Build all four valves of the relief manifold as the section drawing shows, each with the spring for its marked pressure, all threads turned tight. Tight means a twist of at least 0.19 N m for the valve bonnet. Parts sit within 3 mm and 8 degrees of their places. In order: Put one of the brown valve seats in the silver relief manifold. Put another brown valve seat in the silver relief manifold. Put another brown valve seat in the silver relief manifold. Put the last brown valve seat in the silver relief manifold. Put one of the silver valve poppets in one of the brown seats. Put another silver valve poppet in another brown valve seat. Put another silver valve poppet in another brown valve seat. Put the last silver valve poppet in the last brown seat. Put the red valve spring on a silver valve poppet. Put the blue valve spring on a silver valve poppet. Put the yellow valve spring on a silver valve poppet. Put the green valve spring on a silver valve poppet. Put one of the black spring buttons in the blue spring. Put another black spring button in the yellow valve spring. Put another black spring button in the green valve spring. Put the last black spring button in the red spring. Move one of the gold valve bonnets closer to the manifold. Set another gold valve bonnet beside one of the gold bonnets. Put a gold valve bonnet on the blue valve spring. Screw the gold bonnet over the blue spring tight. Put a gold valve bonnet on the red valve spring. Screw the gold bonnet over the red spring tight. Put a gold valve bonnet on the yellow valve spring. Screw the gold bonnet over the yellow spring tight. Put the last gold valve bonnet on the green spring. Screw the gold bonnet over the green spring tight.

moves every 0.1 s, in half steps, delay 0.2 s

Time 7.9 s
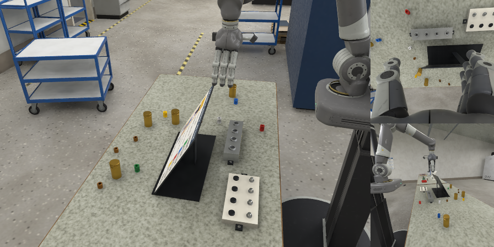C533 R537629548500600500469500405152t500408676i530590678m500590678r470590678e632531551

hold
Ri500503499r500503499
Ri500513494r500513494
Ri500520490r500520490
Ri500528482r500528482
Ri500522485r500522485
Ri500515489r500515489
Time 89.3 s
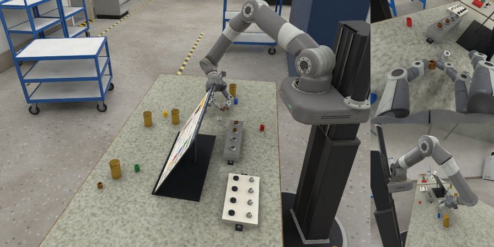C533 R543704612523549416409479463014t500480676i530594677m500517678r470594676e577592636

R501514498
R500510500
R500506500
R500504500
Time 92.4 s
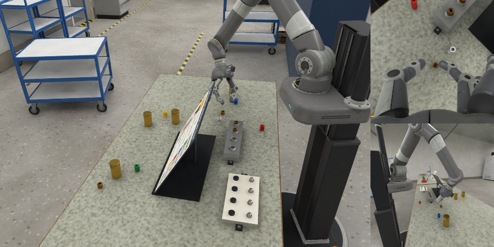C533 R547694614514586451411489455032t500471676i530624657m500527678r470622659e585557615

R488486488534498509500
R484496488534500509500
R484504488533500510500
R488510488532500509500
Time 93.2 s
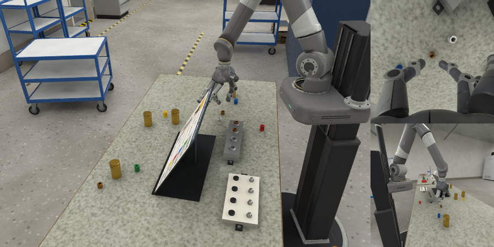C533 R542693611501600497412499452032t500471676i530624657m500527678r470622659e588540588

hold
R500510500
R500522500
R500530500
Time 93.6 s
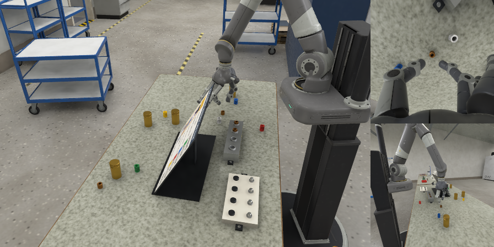C533 R542694611500600500412500452032t500471676i530624657m500527678r470622659e587540586

R500534500
R500534500502500501500
R500532500
R501530498
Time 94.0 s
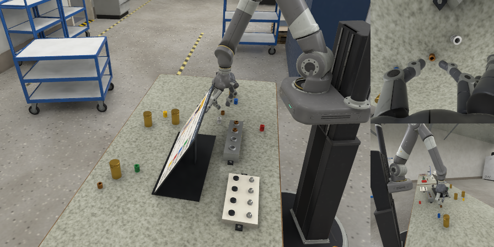C533 R542701611500600500412500452032t500471676i530624657m500527678r470622659e583543589

R500524500
R500518500
R500512500
R500508500
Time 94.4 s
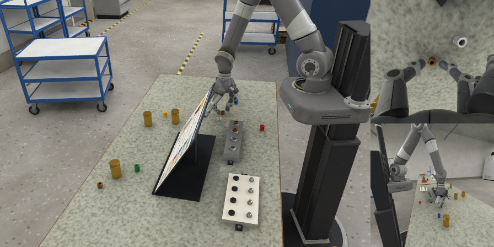C533 R542706611500600500412500452032t500471676i530624657m500527678r470622659e578547592

R500506500
hold
hold
hold
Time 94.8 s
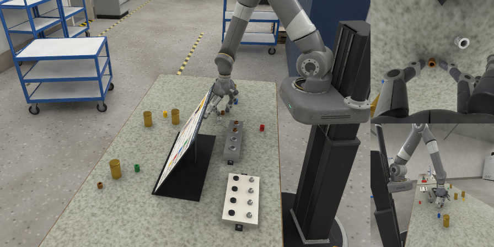C533 R542709611500600500412500452032t500471676i530624657m500527678r470622659e576548593

Rt500505500m500494500r500503497
hold
Rt500505500
Rt500505500m500494500r500503497
Rt500505500m500494500
Rt500505500m500494500
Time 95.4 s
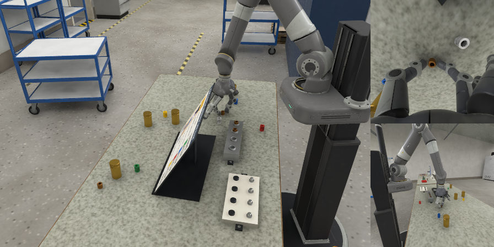C533 R542709611500600500412500452023t500475676i530624657m500522678r470622660e576548593

Rt500501499m500498499
Rt500503498i500499502m500494497r500503498
Rt500506497i500496504m500490495r500499501
Rt500508497i500493506m500487495r500494505
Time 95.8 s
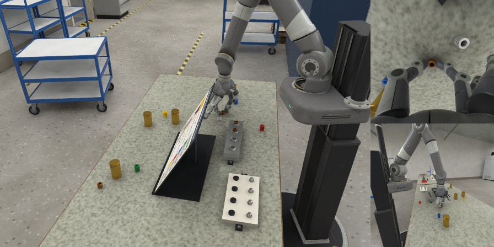C533 R542709611500600500412500452017t500478676i530624657m500518679r470621660e576548593

R500492500i500493506m500489496r500492506
R501480498i500492506r500491507
R503462488500496500500i500492506r500492506
R506444471500488500500i500492506r500492505
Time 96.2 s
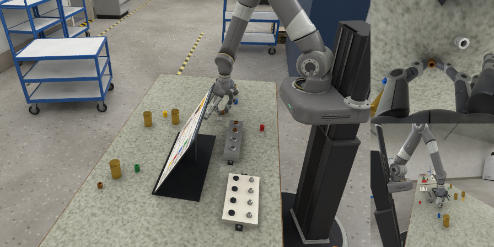C533 R542708611500600500412500452015t500478675i530619662m500517678r470617664e577548592

R511432451500480500500i500492505
R516430430500476500500i500492505r500497502
R518430418499476497500i500492505r500495503
R516432414499478497500i500492505r500494503
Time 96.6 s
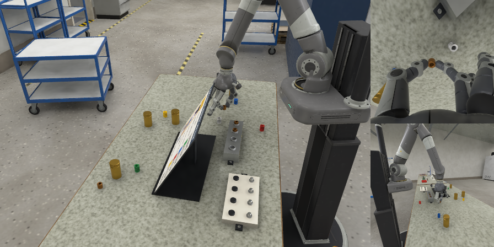C533 R543699606499600500415500447015t500479675i530611668m500517678r470608670e586540585

R512440409498482499500i500493504r500496502
R507452402498488499500i500496502r500497501
R501460396r500496502
R497468394498504499500
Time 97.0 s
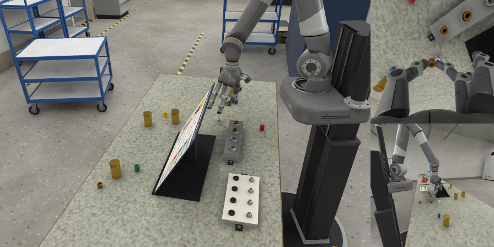C533 R547683588499600501426500433015t500479675i530602674m500517678r470602673e602531570

R498476392498512499500i500498500r500496502
R497486391497518498500
R495504395497524498500
R495524402498526499500i500498501r500498501
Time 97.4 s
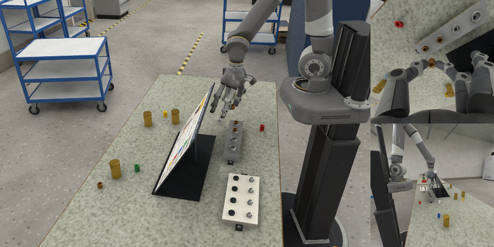C533 R548674563500600501426501433015t500479675i530598675m500517678r470598675e611529561

R497542422497524501500
R498556448497522501500
R500554472497516501500
R500540488497508501500
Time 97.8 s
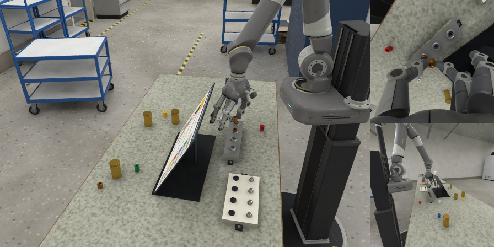C533 R547677544500600501416501446015t500479675i530596675m500517678r470596676e603530558

R500526496
R501516498
R500510500
hold
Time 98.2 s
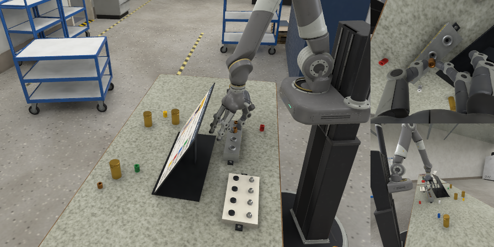C533 R547688538500600500411501455015t500479675i530595676m500517678r470596676e593533558

hold
hold
R498506499
R498514499
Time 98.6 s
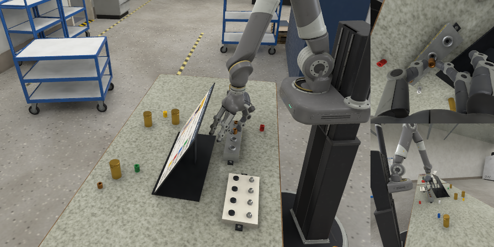C533 R547689538500600500411500454015t500479675i530595676m500517678r470596676e591534558

R497520501
R497522501
R500518500
R500514500
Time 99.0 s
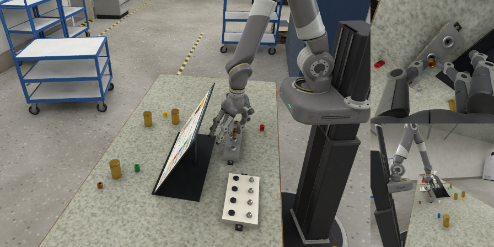C533 R547692538500600500411500455015t500479675i530595676m500517678r470596676e588535557

R500512500
R500510500
R500508500
R500508500
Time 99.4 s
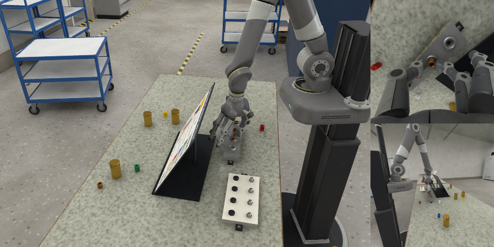C533 R547696538500600500411500455015t500479675i530595676m500517678r470596676e584537557

hold
hold
hold
hold
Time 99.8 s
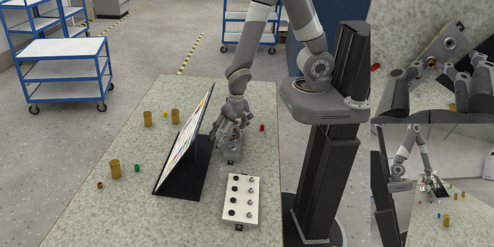C533 R547697538500600500411500454015t500479675i530595676m500517678r470596676e582538556

Rt500504499m500494498
Rt500499500m500499500
Rt500498500m500501500
Rt500497500m500503500
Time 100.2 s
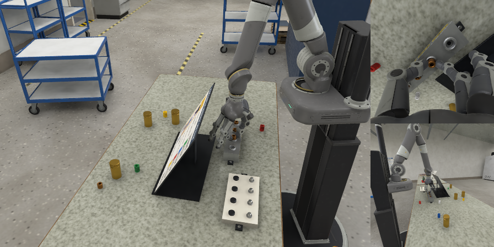C533 R547697538500600500411500454016t500479675i530595676m500517678r470596676e582538556

Rt500496500m500504500
Rt500495500i500508496m500507500r500508496
Rt500496500i500517491r500517490
Ri500517491r500521487
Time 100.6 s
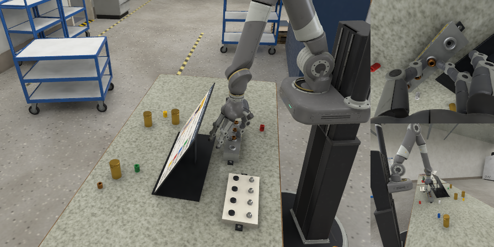C533 R547697538500600500411500454022t500475676i530595676m500521678r470596676e582538556

Ri500516490r500519487
Ri500513490r500514490
R500492500i500510492r500509493
R500480500i500508493
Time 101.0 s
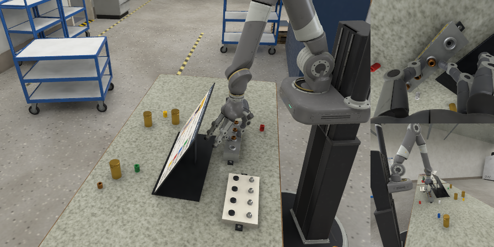C533 R547697538500600500411500454030t500472676i530614666m500526678r470617663e582538556

R502458501500498500500r500502498
R504434500500492500500r500501499
R511416502500482500500
R519404504500472500500i500501499r500503497
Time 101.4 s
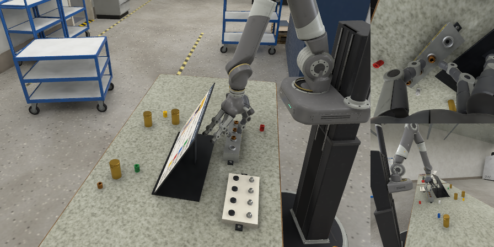C533 R547690538500600500412500453031t500472676i530623658m500526678r470623658e588535557

R522398506501466498500
R524396510501466498500
R521396515499468497500
R515396523499472497500
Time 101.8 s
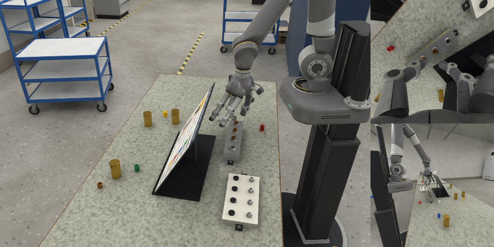C533 R551669539499600500424499435031t500472676i530624657m500526678r470623659e614528556

R497404533499480497500
R471416541500486496500
R446432549502494497500
R426448554501502498500
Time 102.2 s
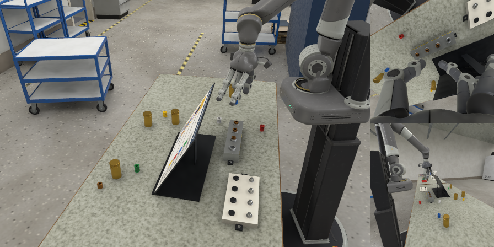C533 R552647545499600499438499422031t500472676i530625657m500526678r470623659e638528552

R415460554501512498500
R408470553501520498500
R408478550501528498500
R410484547502534501500
